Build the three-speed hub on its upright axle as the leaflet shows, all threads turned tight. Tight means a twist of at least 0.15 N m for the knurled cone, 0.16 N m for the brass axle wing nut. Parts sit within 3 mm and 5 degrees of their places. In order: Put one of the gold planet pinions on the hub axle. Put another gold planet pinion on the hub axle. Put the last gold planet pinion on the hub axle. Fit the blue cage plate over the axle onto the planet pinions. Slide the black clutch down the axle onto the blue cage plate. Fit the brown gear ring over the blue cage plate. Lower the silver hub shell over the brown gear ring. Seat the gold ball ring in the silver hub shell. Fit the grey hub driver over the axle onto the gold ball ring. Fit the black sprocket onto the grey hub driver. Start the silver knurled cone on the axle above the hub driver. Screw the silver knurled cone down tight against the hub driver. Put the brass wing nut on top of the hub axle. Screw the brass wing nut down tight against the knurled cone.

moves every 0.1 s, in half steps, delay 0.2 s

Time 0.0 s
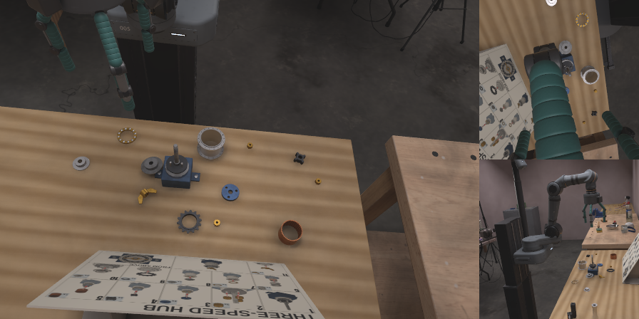C558 R468599347505600498458504591128e468538406

hold
B500505500
B500517500
B500530500
B500533500
B500524500
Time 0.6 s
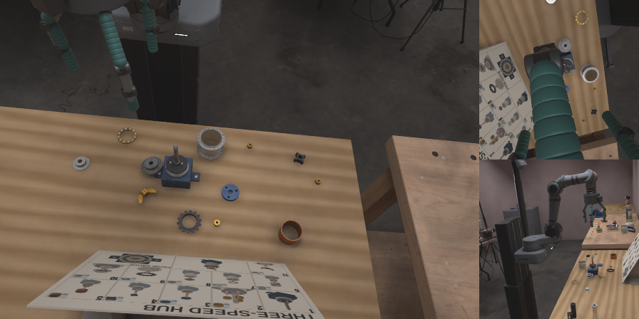C558 R471599347506600498458505591128e471538406

hold
hold
hold
hold
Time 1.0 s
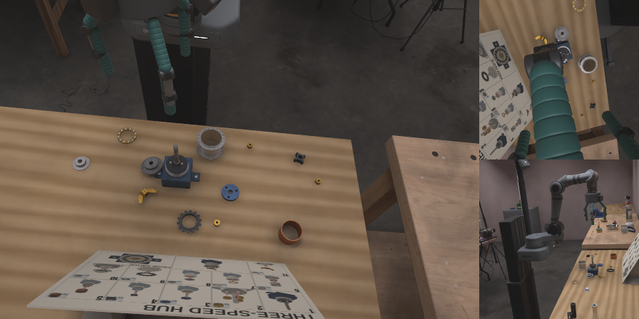C558 R481599346505600498458504591128e481538405

hold
hold
hold
hold
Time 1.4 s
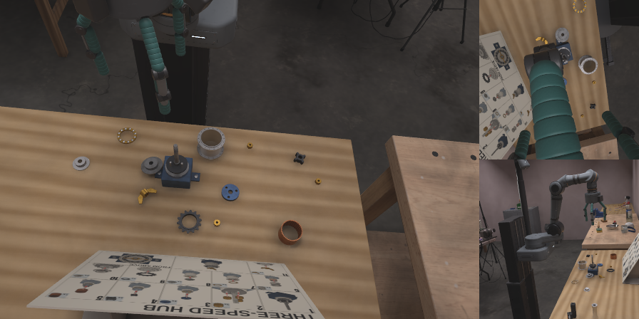C558 R480599346505600498458504591128e480538405

R502510500e500508500
R502526500e500524500
R500540500e500538500
R498548500e500544502
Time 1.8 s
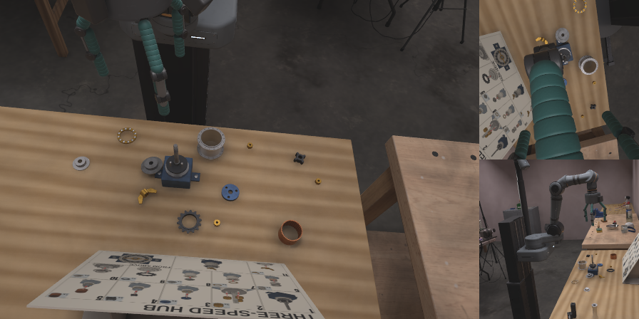C558 R480602346506600498458504591128e480540406

R500550500e502544502
R500544500e500544500
R500530500e498542498
hold
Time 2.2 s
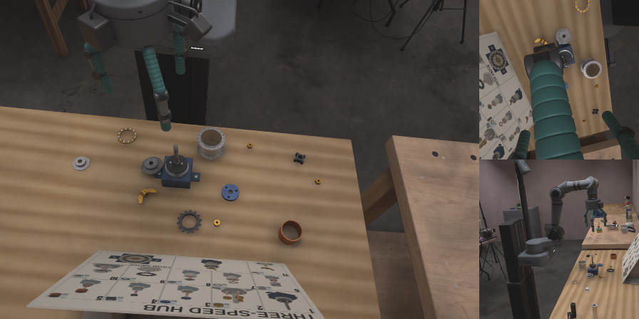C558 R480611346506600498458504591128e480547406

hold
hold
hold
hold
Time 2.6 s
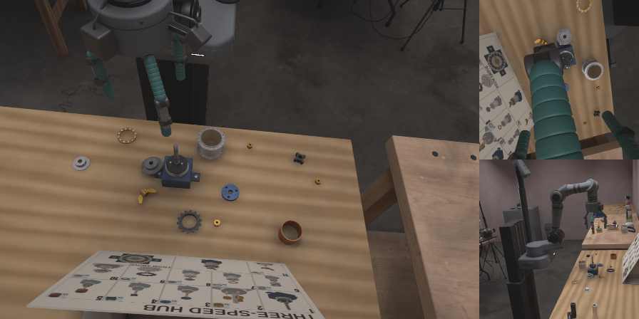C558 R480614346505600498458504591128e480553406

R509518493494492500488
R521536488486482503474
R529548486482478503500
R531552483480476504462
R528554480478474504500
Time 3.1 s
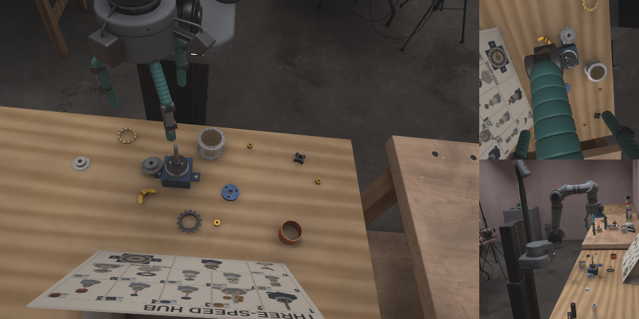C558 R482618345505600494452508588125e482552408

R528552480478472504462
R529552482478474504500
R531552482478474504465
R531554482480474504500
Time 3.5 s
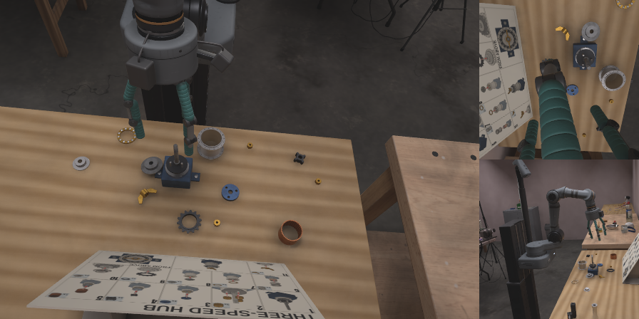C558 R489630341505598479435519573087e486552416

R531554482480472504469
R532558479480470504500
R536562479484470503482
R540570479493468507500
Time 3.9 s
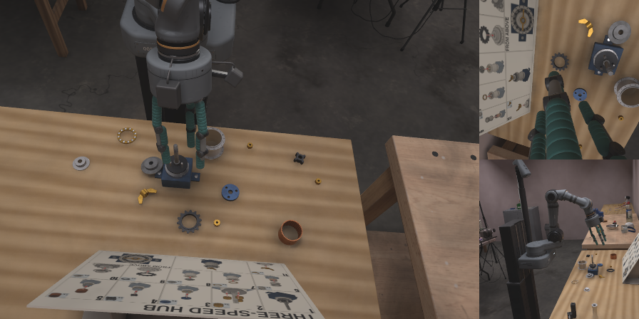C558 R495641337507594468423526558055e487552417

R542576477501468510500
R544578476509468511500
R542578479515470511500
R537578481519472513500
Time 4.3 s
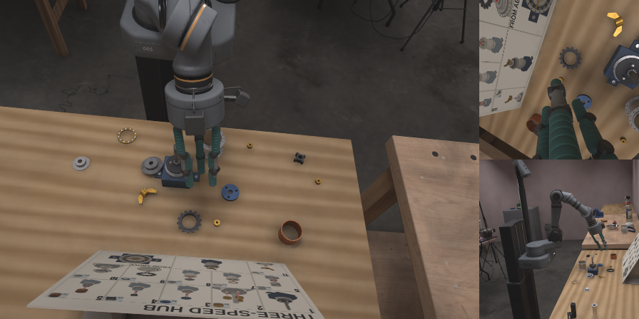C558 R504658332510593465409523536037e490554402

R532578479521474512500
R526576478525478512500
R516572479527482512500
R509560483523486510500
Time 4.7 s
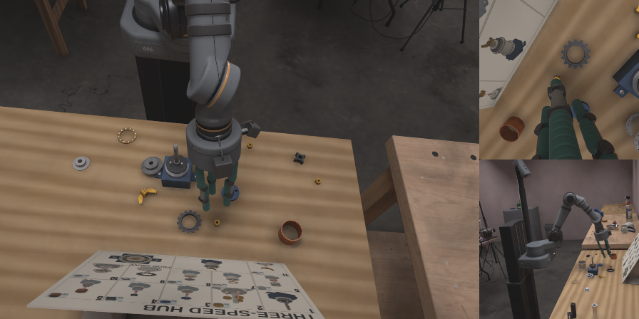C558 R512674328506598482402510519037e497564381

R505544488517490507500
R504526494510496503500
R500512496504498502500
R500504498
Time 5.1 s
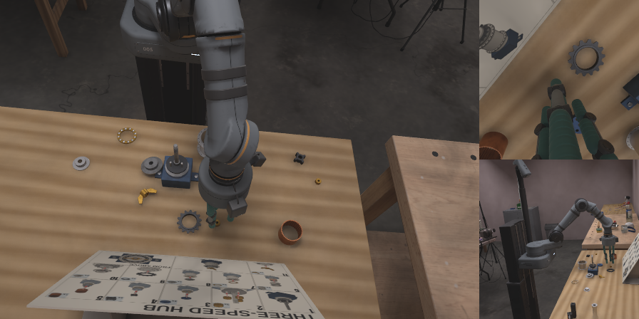C558 R514686324500600499401500511037e501575368

R502502500500500500500
R502500500
hold
R500500500500502500497
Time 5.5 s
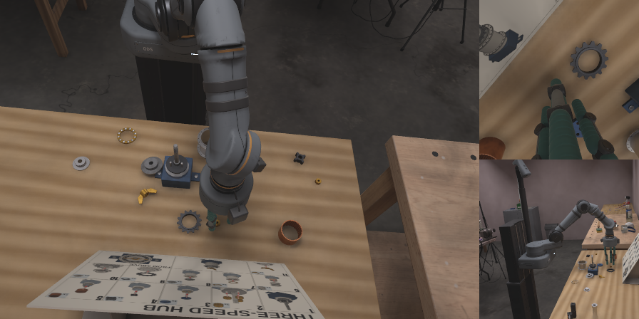C558 R514687324500600500401500511037e501575367

R498504500500510500500
R498510500500518500494
R498516498500524500500
R496518498500528500496
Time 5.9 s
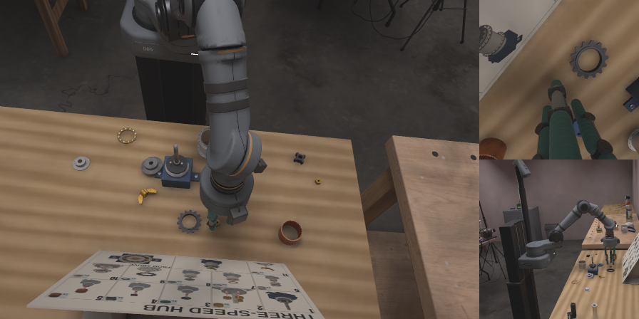C558 R514688324500600500401500514034e501576367

R496520498500522500500
R498520500500514500500
R500514500
R500508500
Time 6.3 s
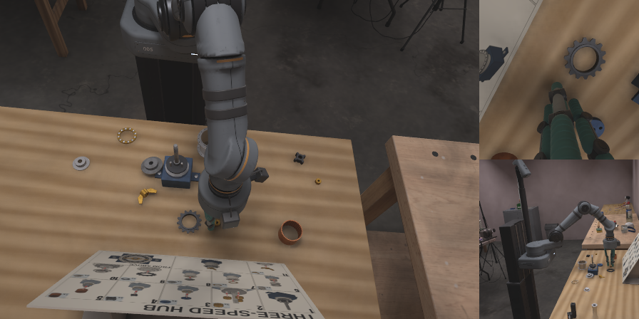C558 R513692324500600501405500532027e502578365

hold
hold
R500500500500500500484
hold
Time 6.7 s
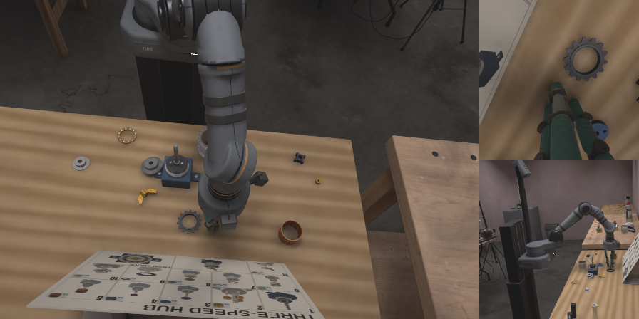C558 R513693324500600500406500533027e502579365

hold
hold
hold
hold
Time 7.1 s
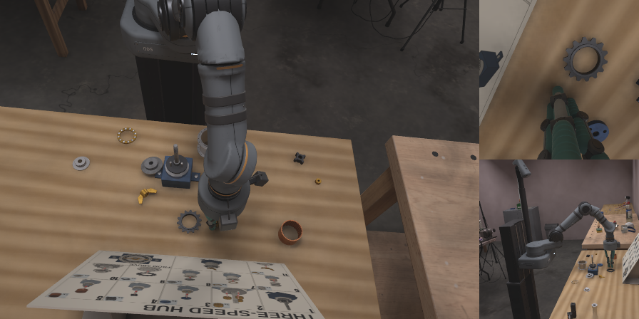C558 R513693324500600500406500533015e502579365

hold
hold
R500478500
R498452502
R493426511500504500500
